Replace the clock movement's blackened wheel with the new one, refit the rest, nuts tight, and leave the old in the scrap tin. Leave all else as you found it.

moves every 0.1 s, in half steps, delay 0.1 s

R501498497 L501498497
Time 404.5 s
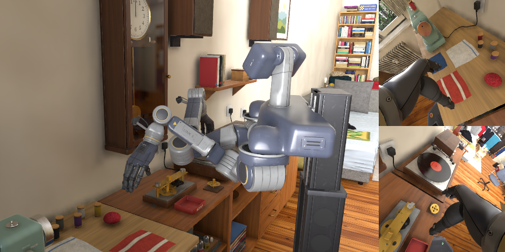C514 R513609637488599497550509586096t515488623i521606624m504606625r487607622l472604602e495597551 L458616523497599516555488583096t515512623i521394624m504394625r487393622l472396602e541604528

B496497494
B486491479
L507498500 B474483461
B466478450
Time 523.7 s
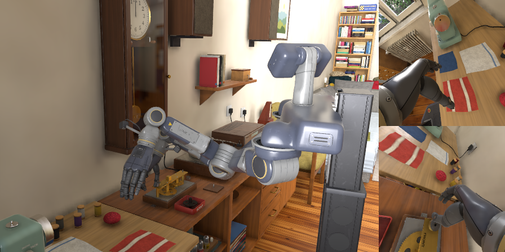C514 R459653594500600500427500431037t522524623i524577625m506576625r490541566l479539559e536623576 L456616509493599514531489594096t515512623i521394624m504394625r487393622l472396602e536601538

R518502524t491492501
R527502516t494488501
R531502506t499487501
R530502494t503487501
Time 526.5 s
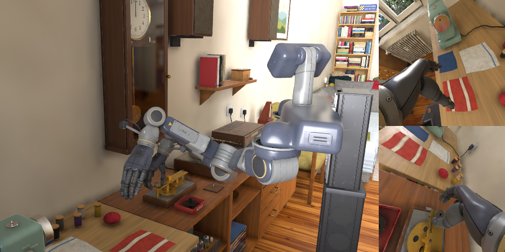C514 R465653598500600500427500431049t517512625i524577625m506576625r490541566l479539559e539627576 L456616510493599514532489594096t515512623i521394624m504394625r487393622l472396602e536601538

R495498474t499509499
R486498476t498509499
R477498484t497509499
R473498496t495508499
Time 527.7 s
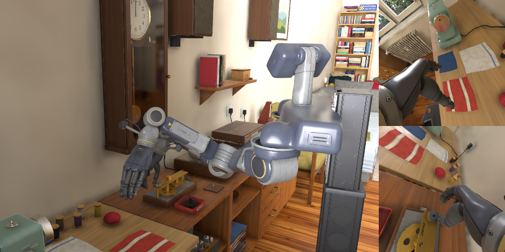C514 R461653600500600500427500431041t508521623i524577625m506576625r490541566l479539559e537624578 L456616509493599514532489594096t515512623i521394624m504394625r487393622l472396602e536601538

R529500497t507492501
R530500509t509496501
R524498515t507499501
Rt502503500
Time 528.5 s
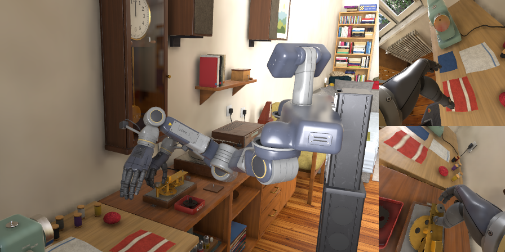C514 R467653602500600500427500431045t515516625i524577625m506576625r490541566l479539559e540628578 L456616509493599514531489594096t515512623i521394624m504394625r487393622l472396602e536601538

R486498483
R486498476e491492487
R498500472
R504500471
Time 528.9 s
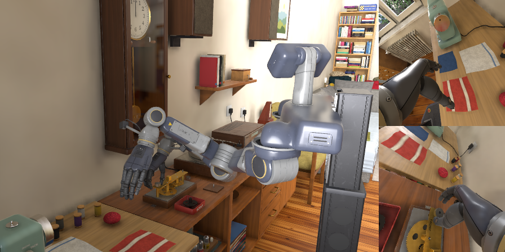C514 R465653599500600500427500431048t514513625i524577625m506576625r490541566l479539559e539627577 L456616510493599514532489594096t515512623i521394624m504394625r487393622l472396602e536601538

R499500469t502506500
R488498472t502508499
R478498478t501510499
R474498491t499511499
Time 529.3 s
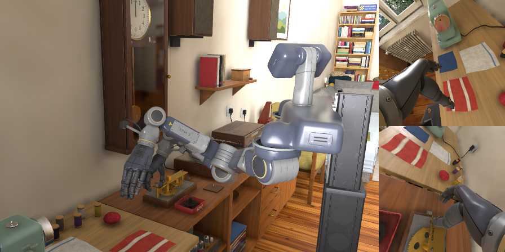C514 R464654593500600500427500431049t518512625i524577625m506576625r490541566l479539559e539628573 L456616510493599514532489594096t515512623i521394624m504394625r487393622l472396602e536601538

R473498503t496509499
R478498514t495505499
R485500524t494501500
R495500525t496498500
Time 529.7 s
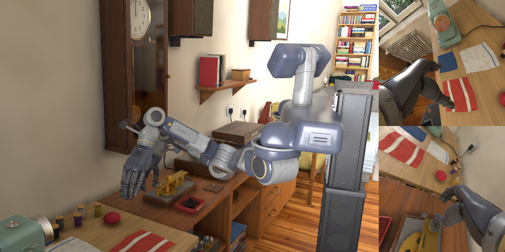C514 R458654594500600500427500431037t516524623i524577625m506576625r490541566l479539559e537624575 L456616509493599514531489594096t515512623i521394624m504394625r487393622l472396602e536601538

R508498526t496495501
R516498521t498493501
R524500515t500491501
R529500507t502491501
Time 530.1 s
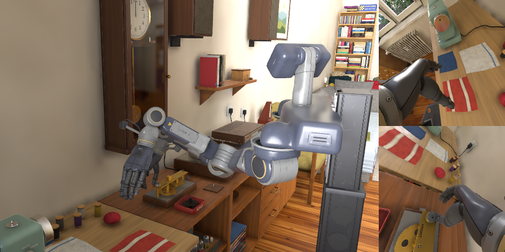C514 R460653600500600500428500431038t510523623i524577625m506576625r490541566l479539559e537623578 L456616509493599514531489594096t515512623i521394624m504394625r487393622l472396602e536601538

R531500496t504491501
R530500494t506494501
R529500507t508497501
R521498513t505499500
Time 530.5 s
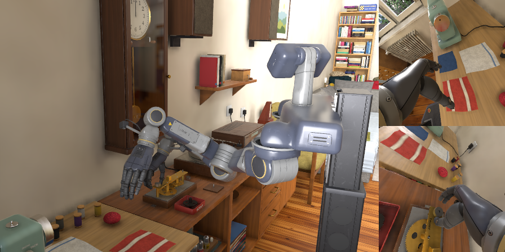C514 R466654600500600500428500431047t514514624i524577625m506576625r490541566l479539559e539627577 L456616510493599514532489594096t515512623i521394624m504394625r487393622l472396602e536601538

R510500508t501503500
Rt499504500
hold
Rt499506500i500495500m500495500
hold
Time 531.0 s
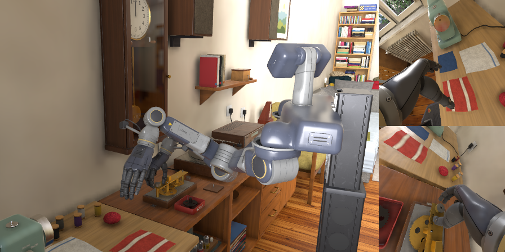C514 R467654602500600500427500431045t516516625i524577625m506576625r490541566l479539559e540627578 L456616509493599514532489594096t515512623i521394624m504394625r487393622l472396602e536601538

Rt499505500m500495500
Rt500505500i500496500m500495500
Rt500505500i500496500m500495500
Rt500506500i500496500m500495500
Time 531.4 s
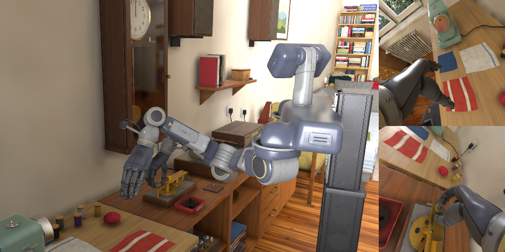C514 R467654602500600500427500431035t515521625i524571625m506570625r490541566l479539559e540627578 L456616509493599514532489594096t515512623i521394624m504394625r487393622l472396602e536601538

Rt500506500i500496500m500495500
Rt500506500i500496501m500495500
Rt500506500i500496501m500495500
Rt500506500i500495500m500494500
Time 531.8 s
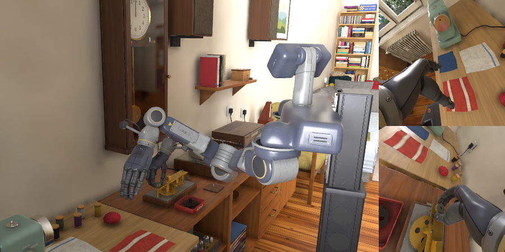C514 R467653602500600500427500431023t515527625i524566626m506564626r490541566l479539559e540627578 L456616509493599514532489594096t515512623i521394624m504394625r487393622l472396602e536601538

Rt500501499i500493499m500500499
Rt500504499i500496499m500498499
Rt501513496i499495498m500494497r500500499l500500499
Rt501522494i498492497m499490496r500500497l500500497
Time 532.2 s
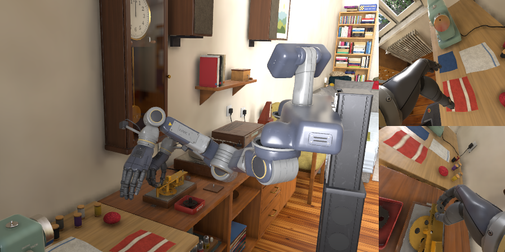C514 R467653602500600500427500431021t515527625i525562626m506563626r490541566l479539559e540627578 L456616509493599514531489594096t515512623i521394624m504394625r487393622l472396602e536601538

Rt502522493i498491497
Rr500500497
R502500499500522500500t502521493i498490497m500490496r500500497l501501498
R501500497500564500500t502521493i498489497l501501498e524532453
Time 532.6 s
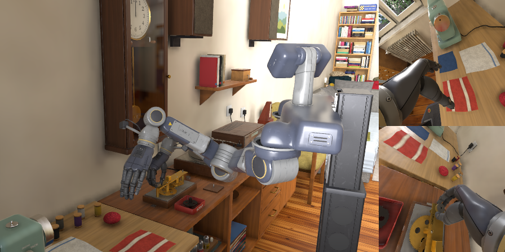C514 R467654602500600500426500433018t515529625i524563626m506562625r490540562l479540557e540627578 L456616509493599514532489594096t515512623i521394624m504394625r487393622l472396602e536601538

R501500497500592500500t502523493m500489496r500500497l501501498
R503500498500600500500t503524492i498489496m499488495l500500498
R502500499500602500500t504526491i498489496m499487495r500501497l500500498
R502500499500602500500l500500498e527518443
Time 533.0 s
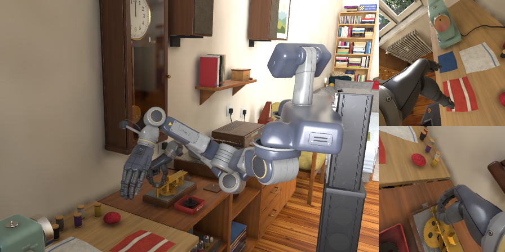C514 R467654601500600499400500494018t513529624i524561625m506563626r490540559l479540554e546635566 L456616509493599514531489594096t515512623i521394624m504394625r487393622l472396602e536601538

R503500501502602499500t506525491r500501498l500501498
R503500501502602499500t507523493i498491497r500501498
R504500502501580502500t508524492i498490497
R504500502500540500500i498491497r499501499l500501499
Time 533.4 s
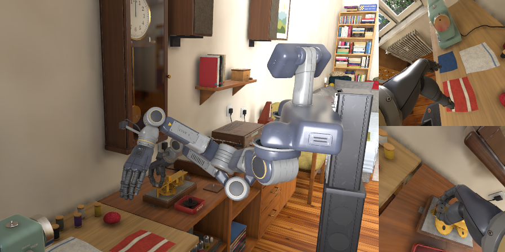C514 R467653601499600500426499567017t511530624i524559625m507565626r490542557l478541552e550637554 L456616509493599514531489594096t515512623i521394624m504394625r487393622l472396602e536601538

R505500504t510524492m499483493r499501499
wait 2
Rt506513497i499496499m499491497
Rt499500500i499500500m499500500
Rt500499500i500502500m500502500
Rt500497500i500503500m500503500
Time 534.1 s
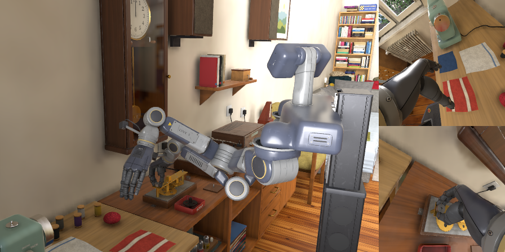C514 R467653601499600500429499571018t510529624i525561625m506565626r490543556l478542551e550637554 L456616509493599514532489594096t515512623i521394624m504394625r487393622l472396602e536601538

Rt501497500i500503500m500504500
Rt502493500i500508500m500508500r500499502l500499502
Rt503494500i499509499m500508499r501497503l500499503
Rt503496500r500498506l501498505
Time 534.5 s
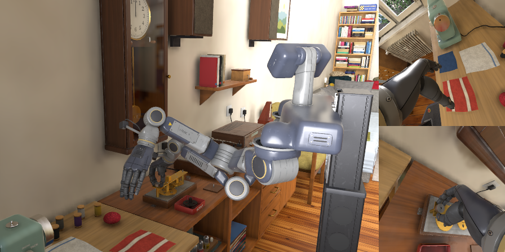C514 R467654602500600500430500571026t511526624i525565626m506568626r490542556l478542551e550637554 L456616509493599514532489594096t515512623i521394624m504394625r487393622l472396602e536601538

Rt503499500i499503500m500504499r500499504l501497504
Rm500499500r500500503l501498504
Rr500500502l500499504
Ri500499500m500497500r500500502
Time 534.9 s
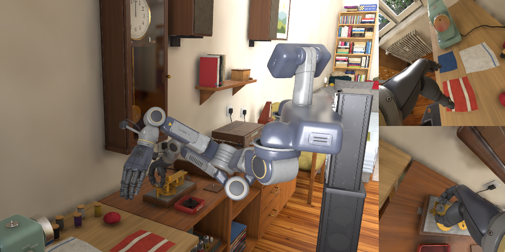C514 R467654602500600500430500571036t515522624i524572625m506574625r490540562l479539557e550637554 L456616509493599514532489594096t515512623i521394624m504394625r487393622l472396602e536601538

Rr500500502
Rr500500502
Rr500500502
Rr500500502l501500500
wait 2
R503500501
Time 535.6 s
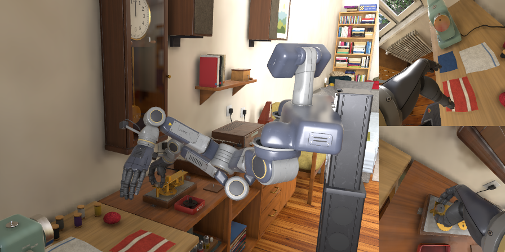C514 R467654602500600500430500571035t515522624i524571625m506572625r490540566l479539559e550637554 L456616509493599514532489594096t515512623i521394624m504394625r487393622l472396602e536601538

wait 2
R502498499
R502494499m500500501
R504476502503494501500
R509458511507488503500t500499500i500502500m500502500
R525460541509482503500
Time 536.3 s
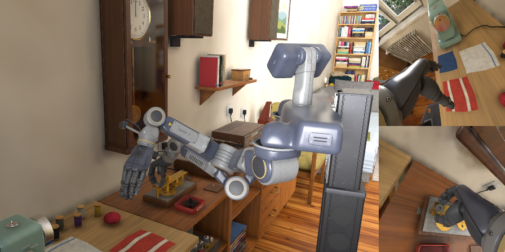C514 R468652602500600501428500570035t515522624i524571625m506572626r490540566l479539559e550636554 L456616509493599514532489594096t515512623i521394624m504394625r487393622l472396602e536601538

R541470572512476504500
R549484588511478505500e507512532
R552492593508482504500
R552496593508482504500
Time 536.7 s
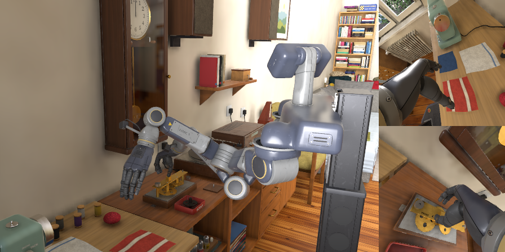C514 R475645616496600508419492557037t515521624i524573625m506574625r490540566l479539559e551638559 L456616509493599514532489594096t515512623i521394624m504394625r487393622l472396602e536601538

R551500591509480503500
R551500591512478504500
R551498591512478504500
R551500591511478505500
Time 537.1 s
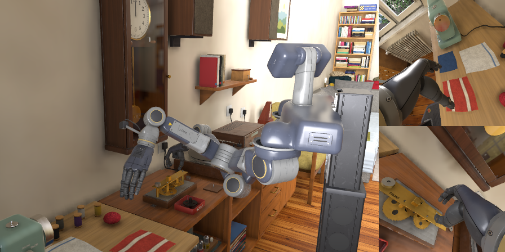C514 R488645640491598515410485542037t515521624i524573625m506574625r490540566l479539559e552641572 L456616509493599514532489594096t515512623i521394624m504394625r487393622l472396602e536601538

R551504591511478505500e495492554
R550514589512476504500
R546528583512474504500
R542552570513472506500
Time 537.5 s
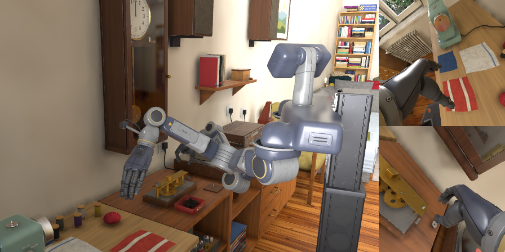C514 R497646658485597520405480526037t515521624i524573625m506574625r490540566l479539559e552640582 L456616510493599514532489594096t515512623i521394624m504394625r487393622l472396602e536601538

R534568554514472507500
R521568532512476504500
R509556511509484503500
R504530499506492501500
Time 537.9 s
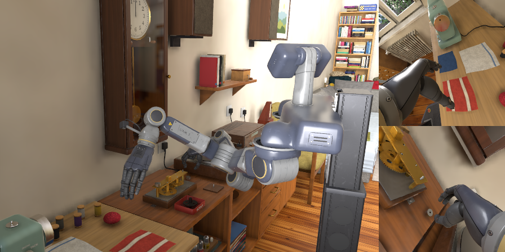C514 R504660671477594525403475504037t515521624i524573625m506574625r490540566l479539559e558641590 L456616510493599514532489594096t515512623i521394624m504394625r487393622l472396602e536601538

R502508496
hold
R501498497
hold
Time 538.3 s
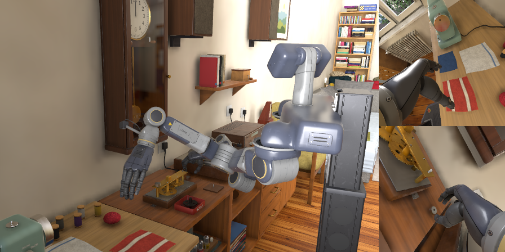C514 R504664671476593526403475500037t515521624i524573625m506574625r490540566l479539559e560643590 L456616510493599514531489594096t515512623i521394624m504394625r487393622l472396602e536601538

hold
R501496497
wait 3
R495504503493500493500
R489512509482500483500
R484518513473500474500
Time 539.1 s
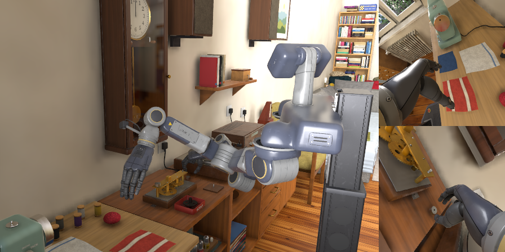C514 R504665672480595522402479501037t515521624i524573625m506574625r490540566l479539559e557639593 L456616509493599514532489594096t515512623i521394624m504394625r487393622l472396602e536601538

R486524514468500471500
R491522511474500476500
R494518506484500484500
R497518499
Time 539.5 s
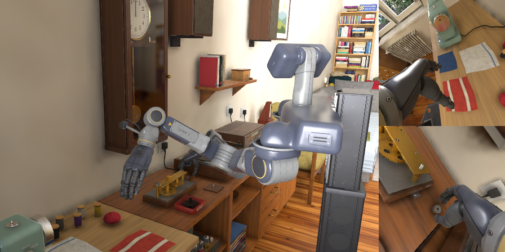C514 R502670674497600503400496504037t515521624i524573625m506574625r490540566l479539559e554631603 L456616510493599514532489594096t515512623i521394624m504394625r487393622l472396602e536601538

R499518498499500498500t500504500i500496500m500496500
R501512497t500505500i500495500m500495500
Rt500505500
Rt500504500i500495500m500495500
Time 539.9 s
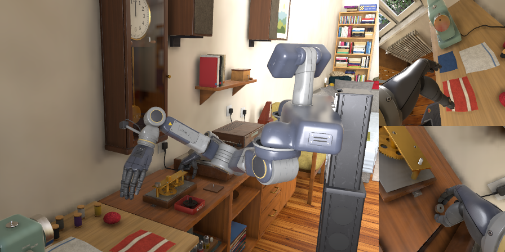C514 R501674674500600500400500504032t515524624i524570625m506571625r490540566l479539559e554630606 L456616510493599514532489594096t515512623i521394624m504394625r487393622l472396602e536601538

Rt500504500i500495500m500495500
Rt500504500i500495500m500495500
Rt500504500i500495500m500495500
Rt500499500i500499500m500498500
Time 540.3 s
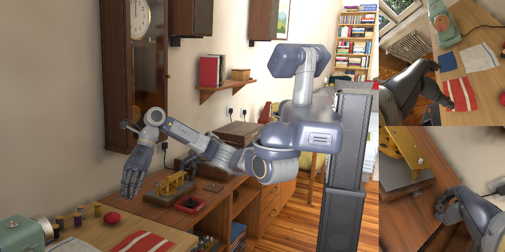C514 R501674674500600500400500504022t515528625i524565625m506565625r490540566l479539559e554630605 L456616510493599514532489594096t515512623i521394624m504394625r487393622l472396602e536601538

Rt501507498i499497499m500498499r500500499
Rt502515496i499495498m500495498r500500497l500500498
Rt502520494i499492498m500493497l501500497
Ri499492497r500500497
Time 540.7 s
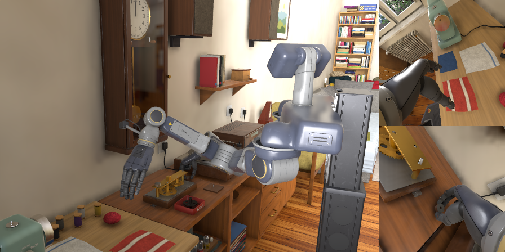C514 R501674674500600500400500504020t515529624i524564625m506564625r490540565l479539559e554630605 L456616510493599514532489594096t515512623i521394624m504394625r487393622l472396602e536601538

Ri499490497m500491496r500500497l501501497
Rr500500497
Rr500500497l500500498
R501494497r500500497l500500498
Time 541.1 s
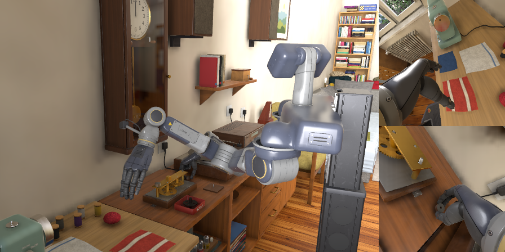C514 R501674674500600500400500504018t515530624i524563625m507564625r490540561l479540555e554630605 L456616510493599514532489594096t515512623i521394624m504394625r487393622l472396602e536601538

R501474497500498500500
R501450497500492500500i498492498r500501498l500501498e486480507
R500426493501478502500t501515495i498493498m499492497r500501498l500501498e482466519
R499408484500464500500t501512497i498494499m499494498
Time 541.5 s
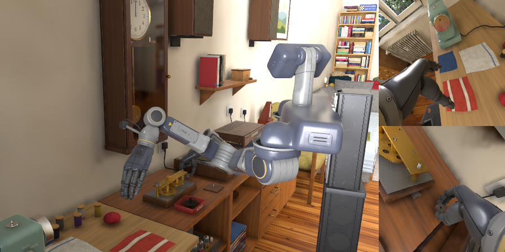C514 R501669674500600500400500501018t515530624i524563625m507564625r490540558l479540553e552628606 L456616510493599514532489594096t515512623i521394624m504394625r487393622l472396602e536601538

R497404471500454500500t501513496m499493497r500501499l500501499
R492414452500446500500t501514496i499493498l500501499
R484442429500444500500t501516495i499492497m500492497r499501499
R479470411500446500500t502518495i499491497m500491497r499501499
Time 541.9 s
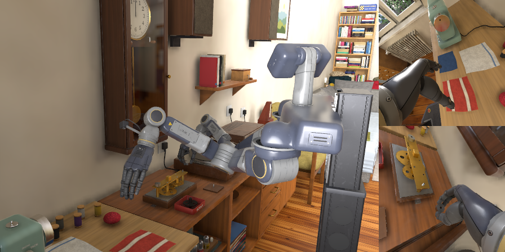C514 R500650668500600501405500468019t515530624i524564626m506564625r490541557l478541551e549619611 L456616510493599514532489594096t515512623i521394624m504394625r487393622l472396602e536601538

R479490408499452498500r499501499
R483504420499462498500r500502499
R491514451498474501500t501515496i499493498m500492497
R497518481498484501500t501513496i499494498m500493497
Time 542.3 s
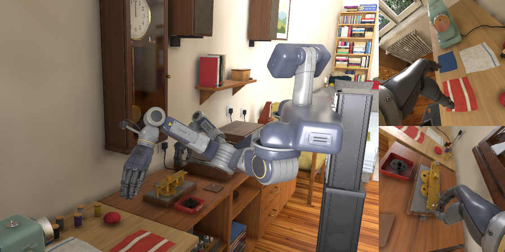C514 R495647650500600501423501436018t515530624i524563625m506564625r490542556l478542551e545620606 L456616509493599514531489594096t515512623i521394624m504394625r487393622l472396602e536601538

R501512494t501512496
hold
Rm500494498
hold
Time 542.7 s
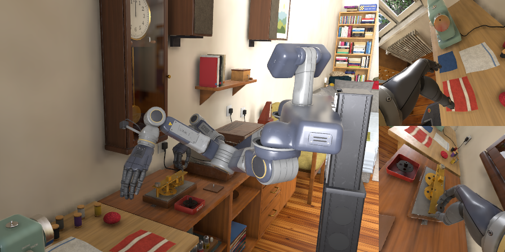C514 R494649647500600500428500431019t515529624i524563625m506563625r490543556l478542551e546621606 L456616510493599514532489594096t515512623i521394624m504394625r487393622l472396602e536601538

hold
R502500499
R502502499
R503502498
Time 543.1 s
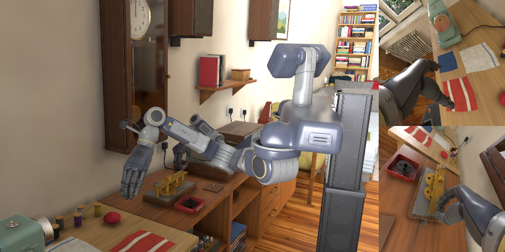C514 R494650647500600500428500431019t515529624i524563625m507564625r490543556l478542551e546621606 L456616510493599514532489594096t515512623i521394624m504394625r487393622l472396602e536601538

R502502496
R499502496
R498500497
R500500500
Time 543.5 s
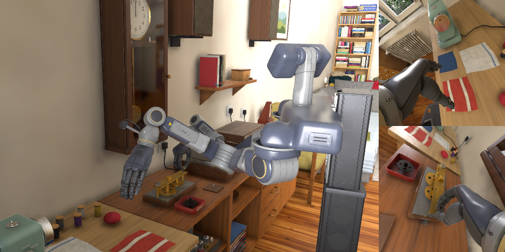C514 R494651647500600500428500431019t515529624i524563625m507564625r490543556l478542551e546621605 L456616510493599514532489594096t515512623i521394624m504394625r487393622l472396602e536601538

R501500502
R503500501
R506498498
R505498497
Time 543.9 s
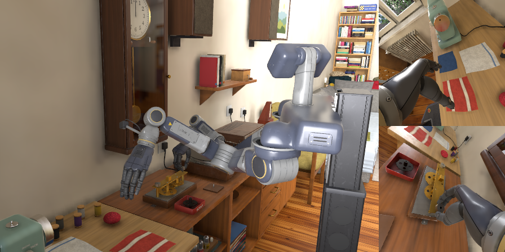C514 R494651648500600500428500431019t515529624i524563625m507564625r490543556l478542551e546621606 L456616510493599514532489594096t515512623i521394624m504394625r487393622l472396602e536601538

R503500493
R501500494t502514497m499493497
R499500498
hold
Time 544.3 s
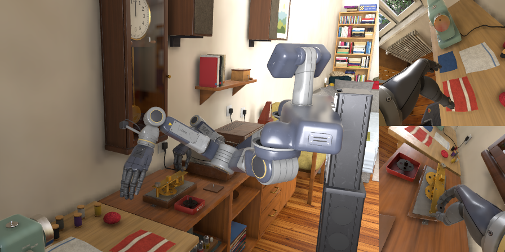C514 R495651647500600500428500431019t515529624i524563625m506564625r490543556l478542551e546622605 L456616510493599514532489594096t515512623i521394624m504394625r487393622l472396602e536601538

hold
hold
R503502498
R503506498500506500500
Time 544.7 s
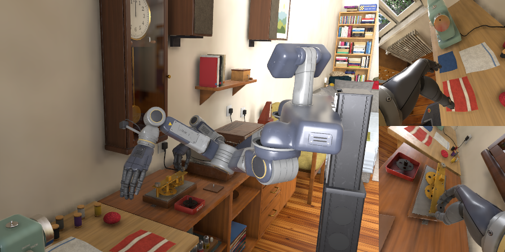C514 R494652648500600500428500431019t515530624i524563625m506564625r490543556l478542551e546621606 L456616510493599514532489594096t515512623i521394624m504394625r487393622l472396602e536601538

R501506497500542500500
R499502496502580499500e501548432
R502500496502598499500t501515495i498493498m500492497
R501502497500602500500t501517495i498492498m500491497
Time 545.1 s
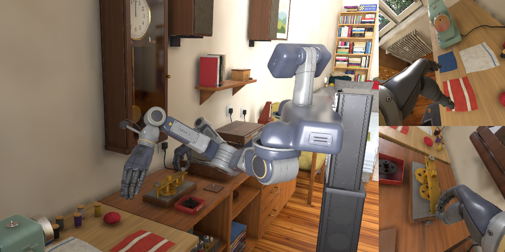C514 R495652647500600500406500465018t515530625i524563625m506564625r490543556l478542551e546627598 L456616510493599514532489594096t515512623i521394624m504394625r487393622l472396602e536601538

R501502497500602500500t502518494m500491496
R501500497500600500500e512532425
R502502499500600500500
R502502499500602500500
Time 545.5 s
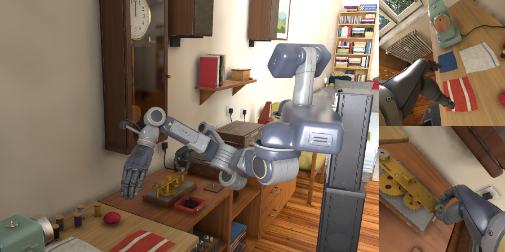C514 R494653647500600500408500540018t514530624i523563625m506563625r490543556l478542551e549637581 L456616509493599514531489594096t515512623i521394624m504394625r487393622l472396602e536601538

R501500497502602499500
R501502497502600499500
R502502499500600500500
R502500499500594500500t502513496i499494498m500493497
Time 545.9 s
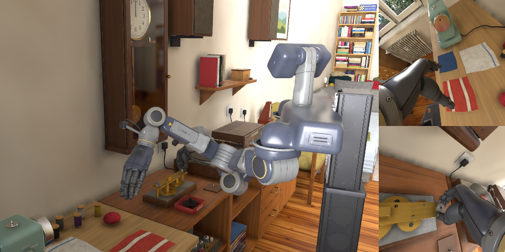C514 R494653647500600500461500592018t515530624i523563625m506564625r490543556l478542551e549638570 L456616509493599514532489594096t515512623i521394624m504394625r487393622l472396602e536601538

R502500499502560499500t500505499i500498499m500498499
Rt500499500i500501500m500501500
Rt500498500i500503500m500502500
Rt500497500i500504500m500503500
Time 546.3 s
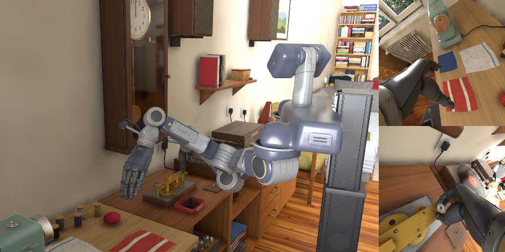C514 R494653647500600500497500600021t514528624i524564625m506565625r490543556l478542551e545634568 L456616509493599514532489594096t515512623i521394624m504394625r487393622l472396602e536601538

Rt500496500i500504500m500504500
Ri500503500
Ri500503500r500498502l500499502
R501498497500494500500t501497500i500504500m500503500r500499504l500499503e497498495
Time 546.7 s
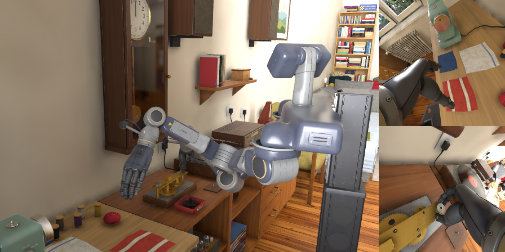C514 R494653647500600500496500600029t514524624i524568625m506569625r490543556l478542551e545634568 L456616509493599514532489594096t515512623i521394624m504394625r487393622l472396602e536601538

R501496497500458500500t501493500i500508500m500507500r500498507l501497504e511510498
R502496499500420500500l501499505
R504496502500404500500r500499503
R503496501500400500500r500500502l500500503
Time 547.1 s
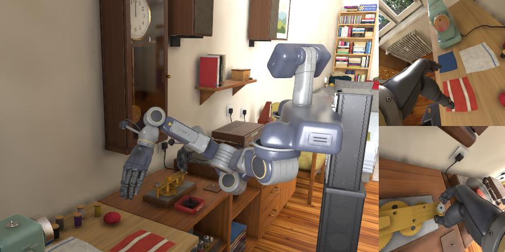C514 R494653647501600500449501586043t515518624i524576625m506576625r490541563l479539557e548638570 L456616509493599514532489594096t515512623i521394624m504394625r487393622l472396602e536601538

R502498499501400502500r500500502
R501498497501400502500l500500502
R501498497500398500500r500500502
R502498499498398501500e481466573
